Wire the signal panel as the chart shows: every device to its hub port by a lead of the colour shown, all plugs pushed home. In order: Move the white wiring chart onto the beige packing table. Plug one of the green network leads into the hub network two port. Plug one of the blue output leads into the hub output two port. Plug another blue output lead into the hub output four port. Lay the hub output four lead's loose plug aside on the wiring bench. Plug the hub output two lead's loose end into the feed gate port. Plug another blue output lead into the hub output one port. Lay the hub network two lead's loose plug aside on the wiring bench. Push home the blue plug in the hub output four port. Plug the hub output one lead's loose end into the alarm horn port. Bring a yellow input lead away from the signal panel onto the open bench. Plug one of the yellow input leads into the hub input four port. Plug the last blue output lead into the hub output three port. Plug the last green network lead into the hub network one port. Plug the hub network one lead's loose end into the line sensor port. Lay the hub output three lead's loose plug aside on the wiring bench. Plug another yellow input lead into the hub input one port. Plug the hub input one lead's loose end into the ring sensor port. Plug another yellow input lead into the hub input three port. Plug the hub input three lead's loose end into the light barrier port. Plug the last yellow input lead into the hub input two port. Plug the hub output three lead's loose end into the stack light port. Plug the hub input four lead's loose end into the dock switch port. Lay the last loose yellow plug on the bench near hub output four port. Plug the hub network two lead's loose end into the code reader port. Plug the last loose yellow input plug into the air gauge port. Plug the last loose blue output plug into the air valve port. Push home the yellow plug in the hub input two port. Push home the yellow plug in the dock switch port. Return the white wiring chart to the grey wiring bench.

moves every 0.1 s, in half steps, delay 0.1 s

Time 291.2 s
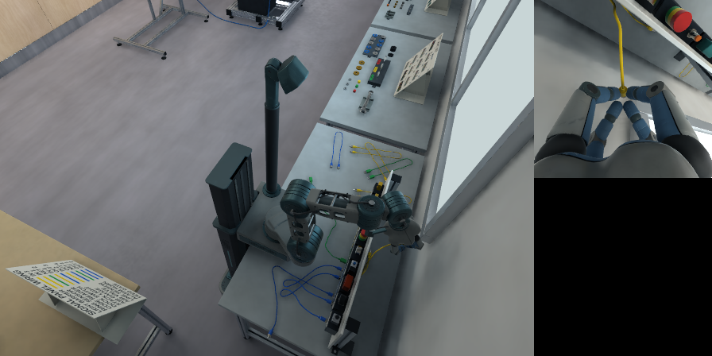C554 R612750366543590501560470574013t500482657i520500657m500514654r486500654e519709383

R492446503499526473500t500503499m500502501r498500501
R492446503499524473500m500501500r499500500
R490442501497522472500t500504498i493500497
R489436504494518468500t500505498i492500497m500499500r502500500
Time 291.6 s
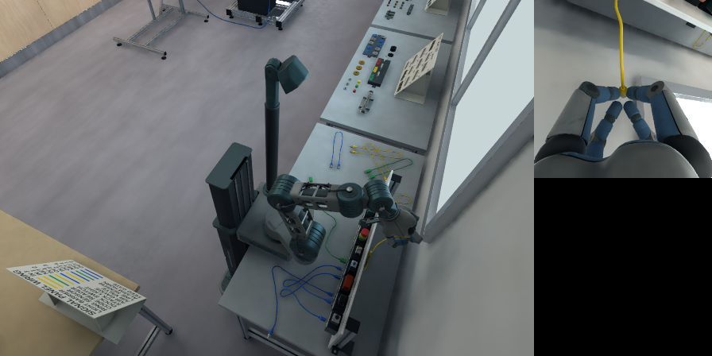C554 R611738366560579491565457562015t500481657i520500657m500515655r485500655e509713391

R489434506491516467500
R489432504491516467500i493500497r501500500
R487432504491516467500t500503499i496500498m500502501r497500501
R487432506491516467500
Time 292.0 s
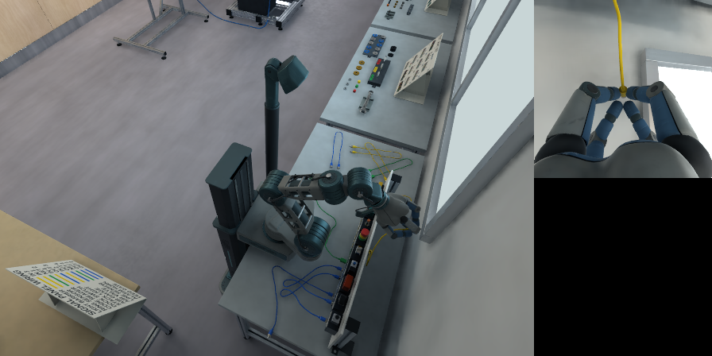C554 R609723366576562479561445557013t500482657i519500657m500514655r486500654e503721402

R489430506489514466500
R489428506487510466500
R489426506487508466500
R489424506486508465500
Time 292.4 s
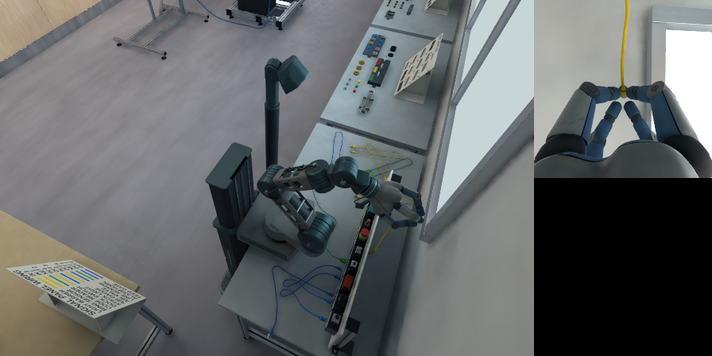C554 R606708367586540467552435556015t500482657i520500657m500516655r483500655e501728413

R489426506484508465500i497500499r501500500
R489424506484508465500
R489416506487506466500t500498501i502500501m500502501r497500501
R489410506487502466500t500501499i498500499m500498499r502500499
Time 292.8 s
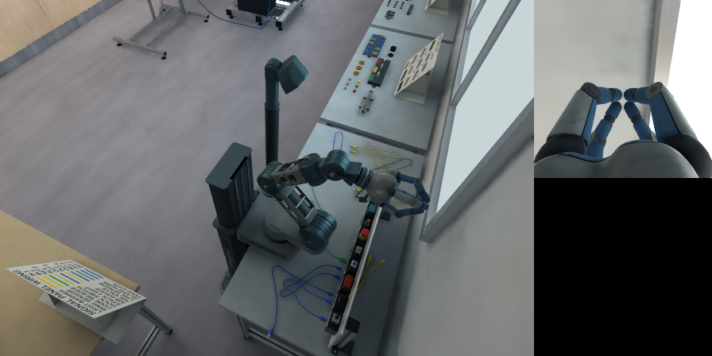C554 R604690368590513459538430561012t500485656i515500655m500516656r484500655e501732421

R489406504485500469500t500502499i497500499m500496499
R488404502485500469500i496500498m500495498r504500498
R489406504485500469500m500497499r503500499
R490406508486500471500t500501500
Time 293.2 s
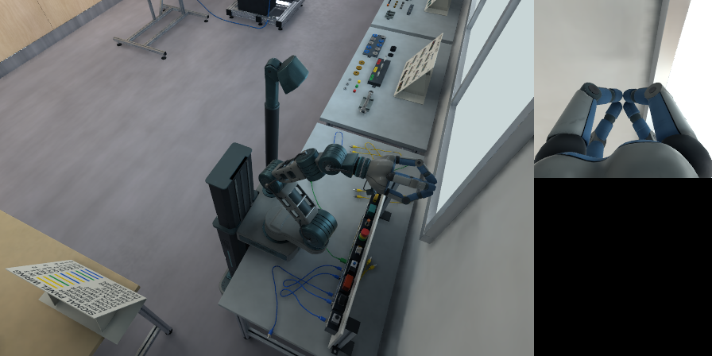C554 R602670369590488458523430567008t500486655i513500655m500513655r485500655e503731421

R489404506487500473500
R489404504487500475500t500497502i504500503m500504503r497500503
R487404504487500475500t500498501i502500501m500501501r498500501
R487404506489500474500t500497502i504500503m500504503r497500503
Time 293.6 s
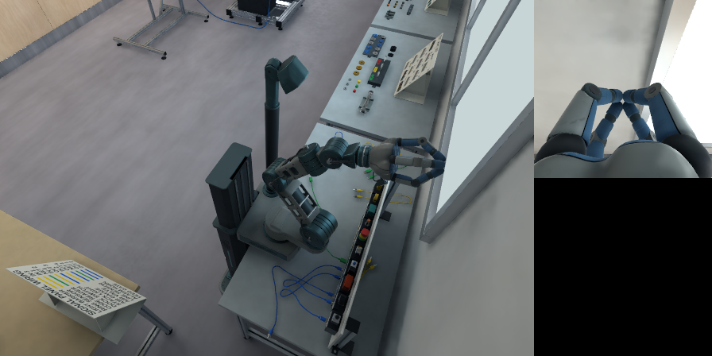C554 R599649371585467460509433574008t500486656i513500655m500513655r486500655e506727420

R487404506490500476500
R489406506489500479500
R492438501493500485500m500501500
hold
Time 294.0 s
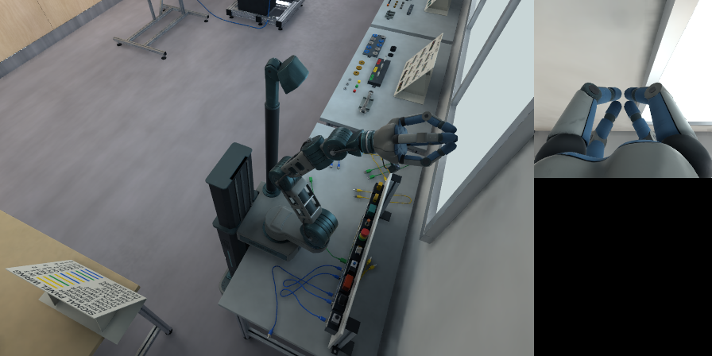C554 R596627372578450463499439579015t500483658i517500657m500517658r483500658e513721417

hold
R498494501499500498500
R495464504495500491500
R491432505492500484500
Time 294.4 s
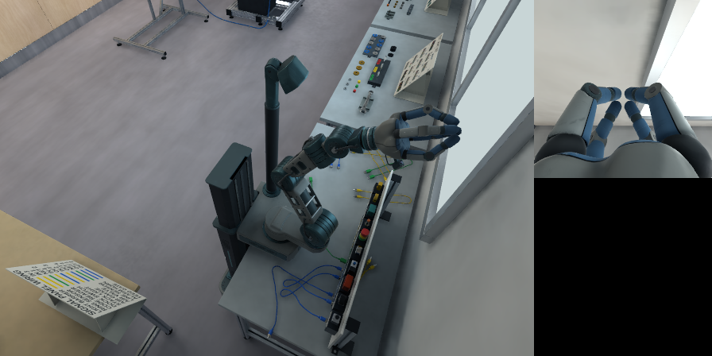C554 R595624373577447463497440580015t500483658i517500658m500517657r483500658e514720416

R491424505492500482500
R491434505492498484500
R494460502
R497484499499500496500
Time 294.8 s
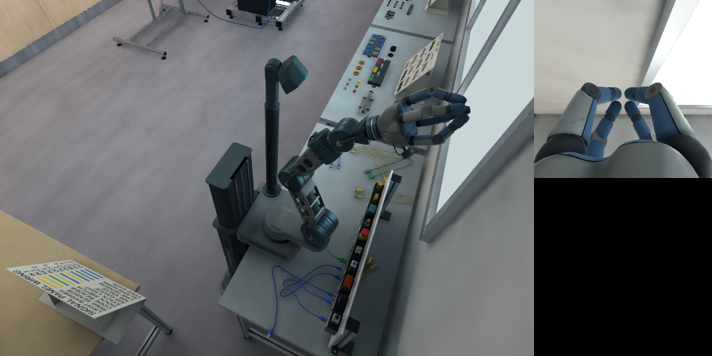C554 R593609374570437467490445583015t500483658i517500658m500517657r483500658e520715412

R500498500
hold
R500506500t500494500i506500500m500506500r494500500
R505538496503500508500t500491500i509500500m500509500r491500500
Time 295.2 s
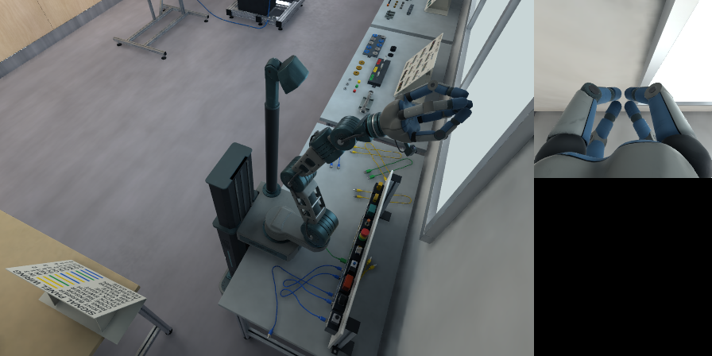C554 R593608374569436467489446583015t500483658i517500658m500517657r483500658e521715411

R511574496508500516500
R513594494510500522500
R517602494510500524500
R516606492513500525500
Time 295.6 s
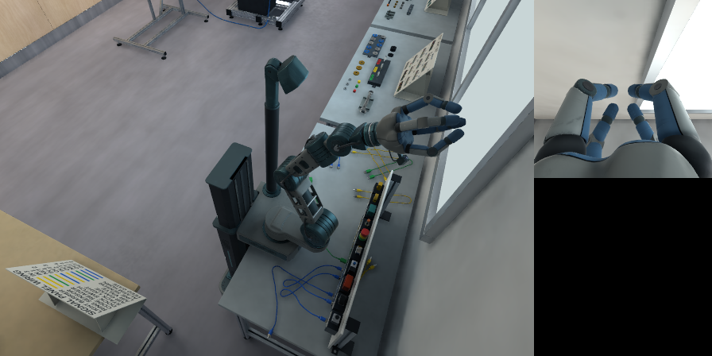C554 R595621373575444465494442581032t500474658i525500658m500525657r475500658e515719415

R516606492513500525500
R516606492513500527500
R516606492513500527500
R515606493512500530500
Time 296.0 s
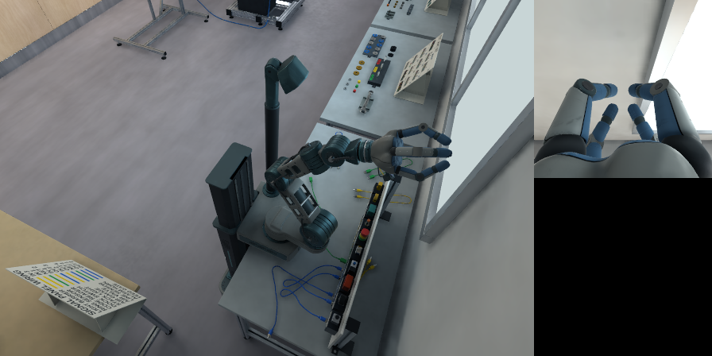C554 R599644371583461461505435576033t500474658i526500658m500526657r474500658e507727420

R515606493513500532500
R514604491515500533500
R515604493518500534500
R513604494516500535500
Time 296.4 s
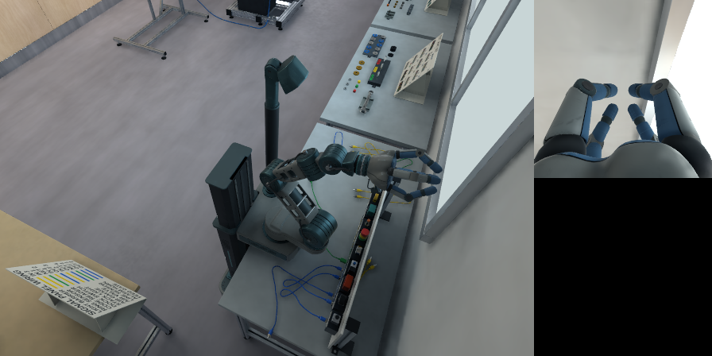C554 R602668370589484458520430569033t500474658i526500658m500526657r474500658e503732422

R513604494516500537500
R513594494516496537500
R511582494516494537500
R510576492514492535500
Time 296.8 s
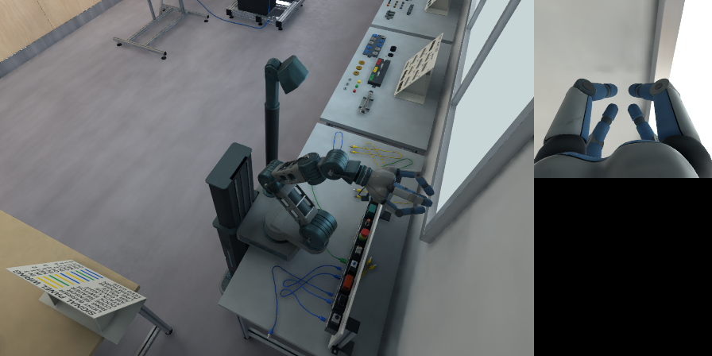C554 R605691369590512459537430561033t500474658i526500658m500526657r474500658e501733421

R513576494514492535500
R513576494514492535500
R513574494514490535500
R511570494512488536500
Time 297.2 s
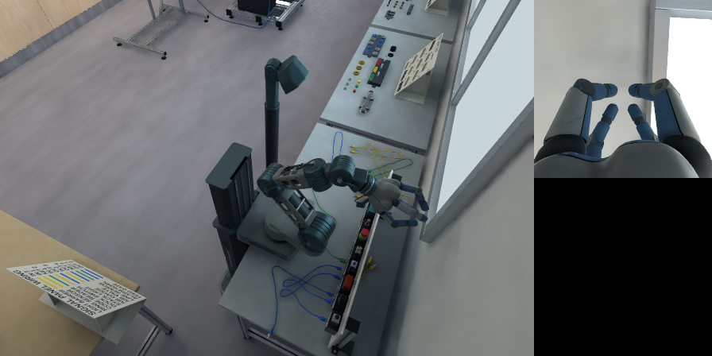C554 R607708367586539467551435557033t500474658i526500658m500526657r474500658e501728414

R513568494511486534500
R513568494510486535500
R513570494510484535500
R513568496509484533500
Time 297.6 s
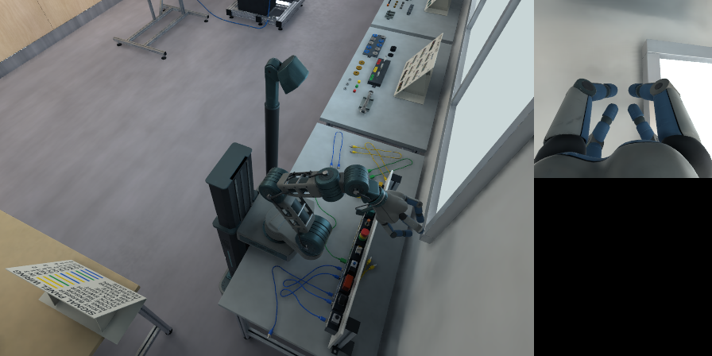C554 R609724366575562478561445557033t500474658i526500658m500526657r474500658e504721403

R511566494507482534500
R509562497504478532500
R509556497501476529500
R508554497501476527500
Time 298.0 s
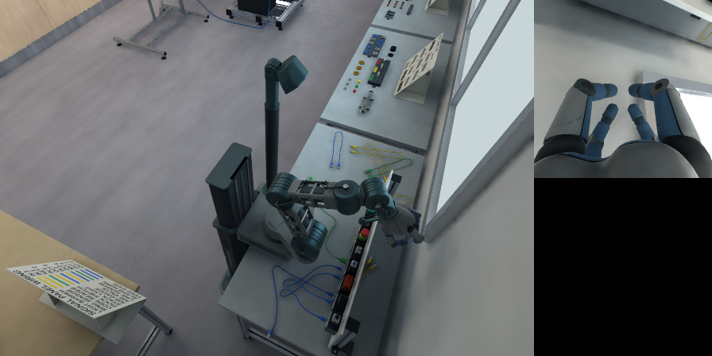C554 R611739366560580491565458564033t500474658i526500658m500526657r474500658e510713392

R508554499501474527500
R509556497501474529500
R508556497499474528500
R508556499499472523500
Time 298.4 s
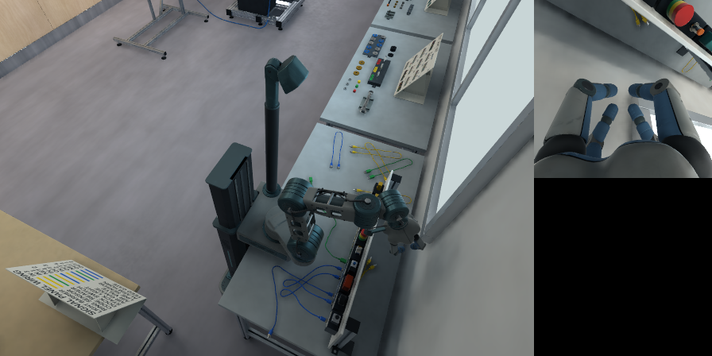C554 R612751366542591501559471575033t500474658i526500658m500526657r474500658e520709383

R504554501499468517500
R504554499497466511500
R502552499498464507500
R503552501497462505500
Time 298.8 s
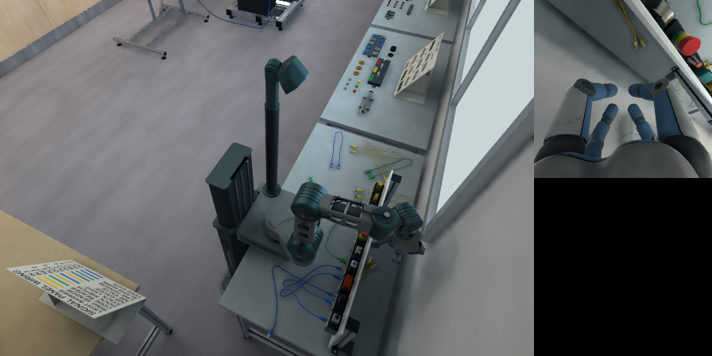C554 R613763365528596508544480588033t500474658i526500658m500526657r474500658e529708379

R502552499497464505500
R500554500497464503500
R501556502499462503500
R500560500502462499500
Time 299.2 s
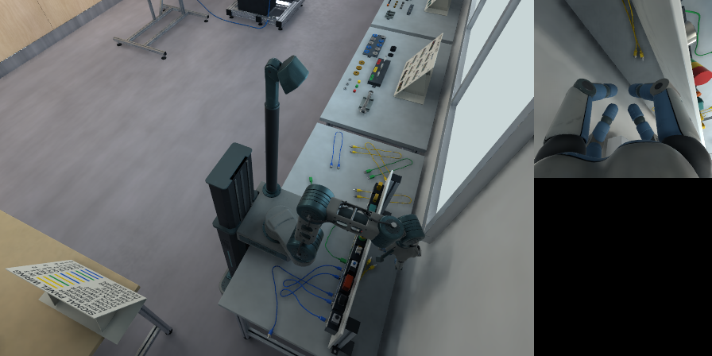C554 R613774366521597514518482597033t500474658i526500658m500526657r474500658e533708377

R500568500504464494500
R499570504506464494500
R501572508506464494500
R504584511508470493500
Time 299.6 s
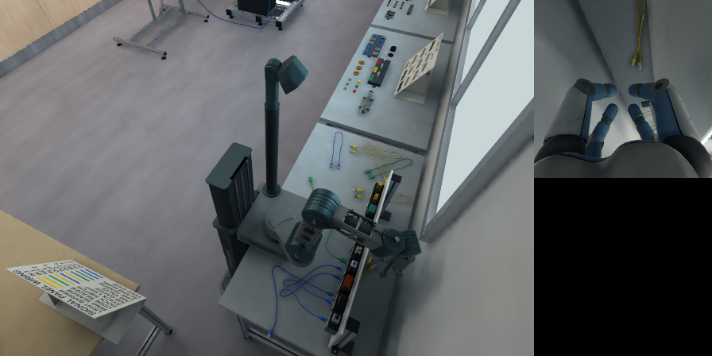C554 R613789367518596522490479597033t500474658i526500658m500526657r474500658e537708373

R504592513508476493500
R504582513506480494500
R504562511504486494500
R501532508503494497500
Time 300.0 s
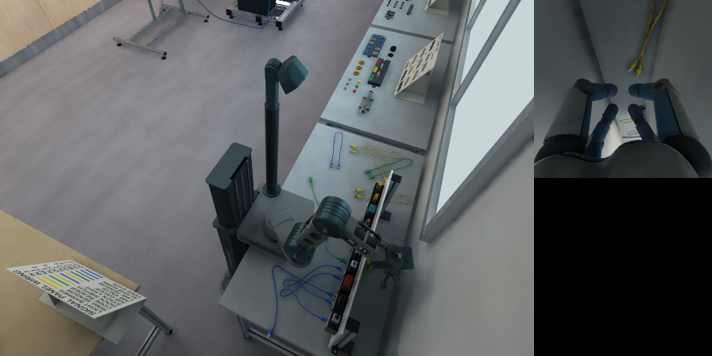C554 R614807369517593531470475592033t500474658i526500658m500526657r474500658e545711368

R499510503
R500500500
hold
hold
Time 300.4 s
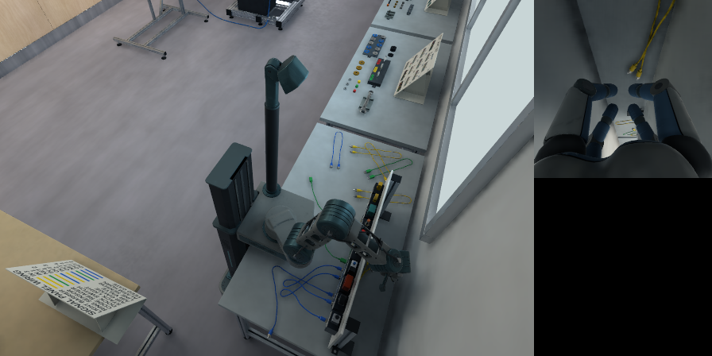C554 R614811370517593533467474591033t500474658i526500658m500526657r474500658e547712366

hold
R507514521t500489500i511500500m500512500r489500500
R516530541500498500500t500487500i512500500m500513500r487500500
R520540552500496500500i511500500
R520544552502494499500m500505500
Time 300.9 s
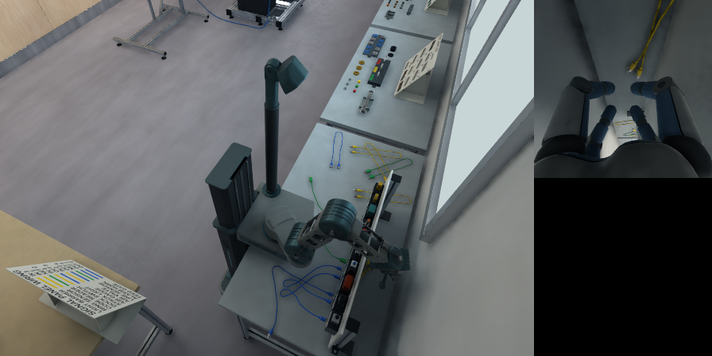C554 R616814375517593533467474591049t500466658i533500658m500534657r467500658e550712367

R518548549502492499500
R518552547504490499500
R515556539503490497500
R511558528503490497500
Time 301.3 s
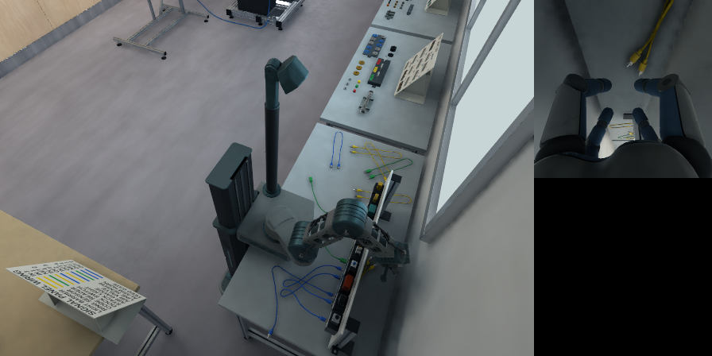C554 R620825386515592536461472588058t500461658i539500658m500538657r461500658e560715369

R505552515502492499500
R502542506
R501532502
R498524501499500498500
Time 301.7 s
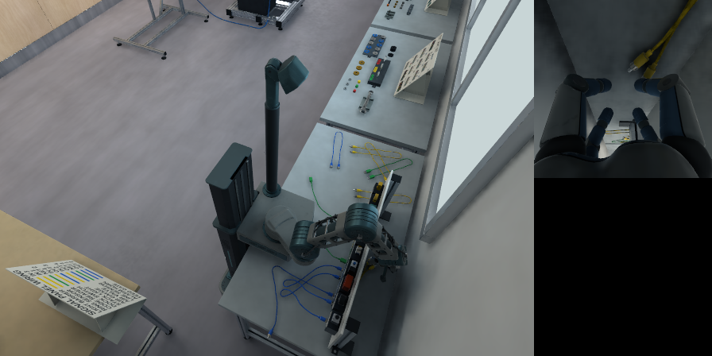C554 R622836390514591538456471585058t500461658i539500658m500538657r461500658e569721368

R492514503499498498500
R487504504500496500500
R482500508
R482500508
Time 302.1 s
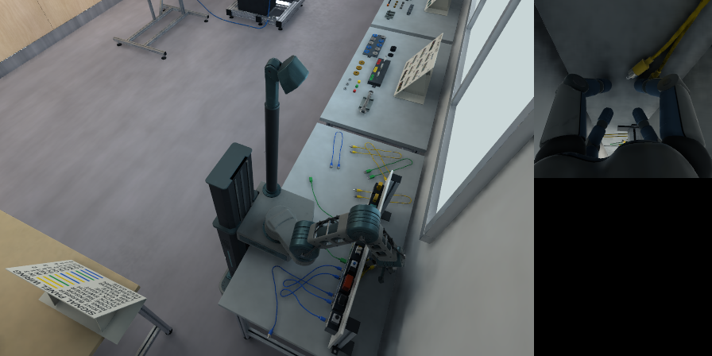C554 R620839390514591538455471584058t500461658i538500658m500538657r461500658e571722368

R481500506
R484500501
R489500491
R492500484
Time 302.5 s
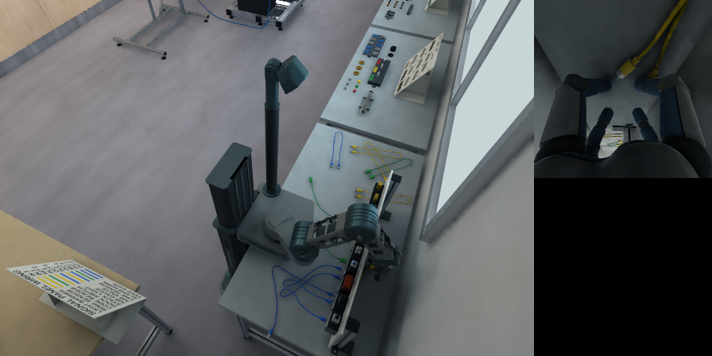C554 R616839391513591538454471584058t500461658i538500658m500538657r461500658e569720369

R497500478500502500500
R501500477500504500500
R506500479500504500500
R511500482500506500500
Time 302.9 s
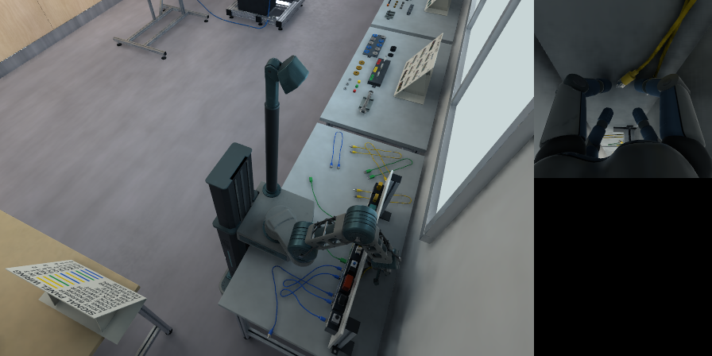C554 R616839387514591538456471585058t500461658i538500658m500538657r461500658e567721366

R514500485500506500500
R515500487500508500500
R515500487500508500500
R515500487500506500500
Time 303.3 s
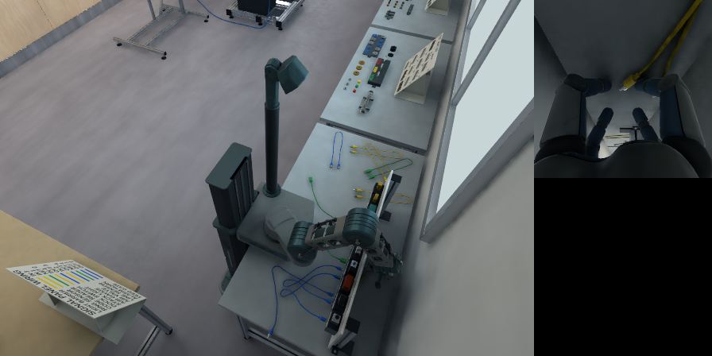C554 R618839384516591538460471587058t500461658i538500658m500538657r461500658e568721365

R515500487500504500500
R515500487500504500500
R513500489
R510500492
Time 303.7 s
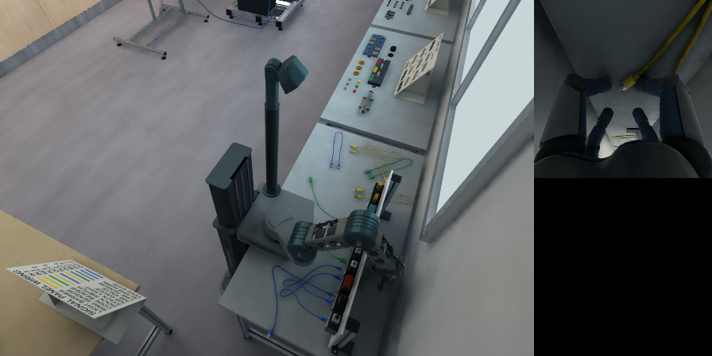C554 R621839381517591537463471588058t500461658i538500658m500538657r461500658e569722363

hold
R500498500
R495494504
R491490505
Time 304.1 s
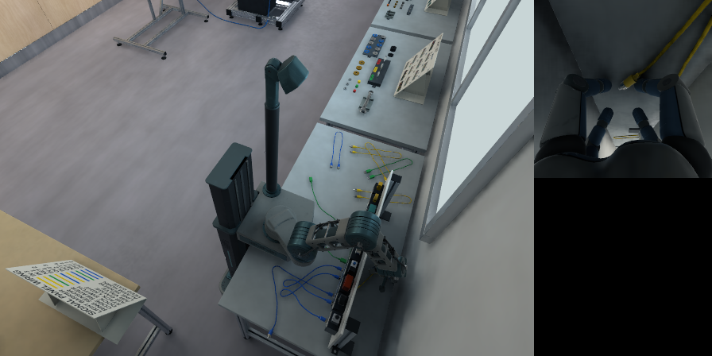C554 R623839380517591537463471588058t500461658i538500658m500538657r461500658e570723363

R487474500
R485458492
R482450485
R481450481
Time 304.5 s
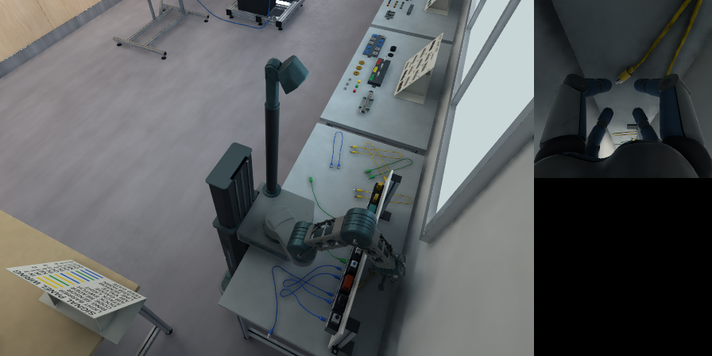C554 R620833380517591537463471588058t500461658i538500658m500538657r461500658e565719364

R489468487
R496488495
R500500500500500500500
hold
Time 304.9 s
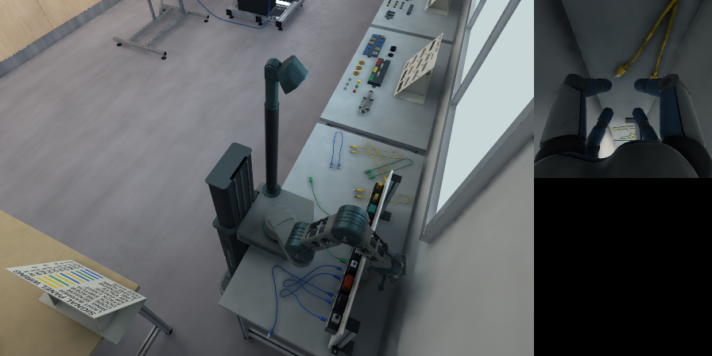C554 R618826377517591537463471588058t500461658i538500658m500538657r461500658e559716364

hold
R497468491491504505500
R492436482480508511500
R485414475475510513500
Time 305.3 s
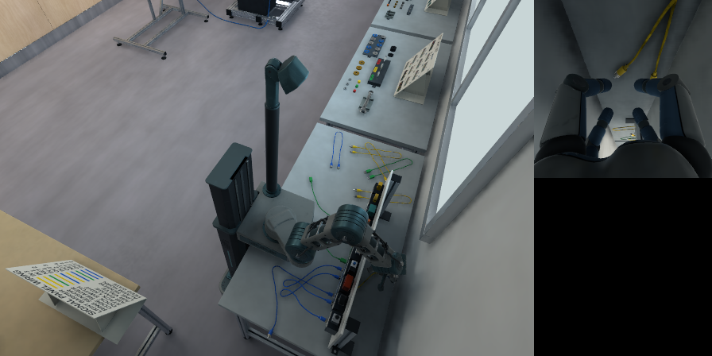C554 R617824376517592534465473590058t500461658i538500658m500538657r461500658e557715366

R486410471473514515500
R489418472478522516500
R490428478482528516500
R492434477484532516500
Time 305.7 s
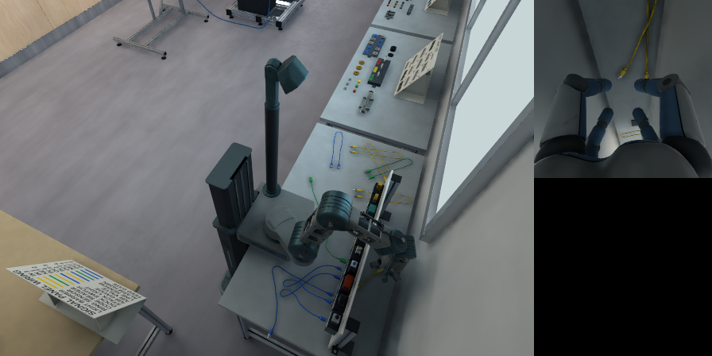C554 R614806370510598516477487596058t500461658i538500658m500538657r461500658e546710374

R495434478484532514500
R494436481485534513500
R495440485487534511500
R496452489492536507500
